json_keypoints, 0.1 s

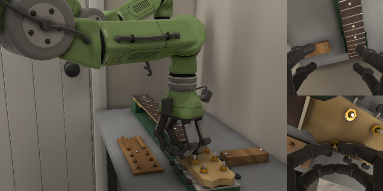R 391 -53 914, -1 -1 -100, 47 -88 0, 7, tips 18 -12 131, 18 12 131, -18 6 129, -18 -6 129. L 482 412 1015, 0 0 -100, -97 26 0, 66, tips 19 41 146, 18 -41 146, -18 -41 146, -18 41 146. Base. Camera 159 -706 1222, 22 94 -24, 97 -23 0
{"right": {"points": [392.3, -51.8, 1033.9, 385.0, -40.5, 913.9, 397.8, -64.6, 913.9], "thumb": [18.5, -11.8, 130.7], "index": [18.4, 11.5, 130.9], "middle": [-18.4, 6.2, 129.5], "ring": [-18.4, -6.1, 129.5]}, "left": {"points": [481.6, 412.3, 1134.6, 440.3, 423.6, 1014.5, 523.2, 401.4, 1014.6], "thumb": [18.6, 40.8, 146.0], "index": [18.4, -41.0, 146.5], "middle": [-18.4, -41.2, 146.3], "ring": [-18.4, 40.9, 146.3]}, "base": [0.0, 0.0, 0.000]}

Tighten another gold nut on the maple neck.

{"right": {"points": [391.3, -51.4, 1033.4, 386.5, -42.0, 913.4, 394.4, -60.4, 913.3], "thumb": [18.5, -5.8, 127.7], "index": [18.4, 2.5, 125.9], "middle": [-18.4, 1.2, 126.3], "ring": [-18.4, -1.1, 126.3]}, "left": {"points": [482.0, 412.3, 1134.4, 440.3, 423.5, 1014.4, 523.8, 401.2, 1014.5], "thumb": [18.6, 40.9, 146.1], "index": [18.4, -41.8, 146.5], "middle": [-18.4, -42.0, 146.3], "ring": [-18.4, 41.8, 146.3]}, "base": [0.2, 0.1, 0.000]}
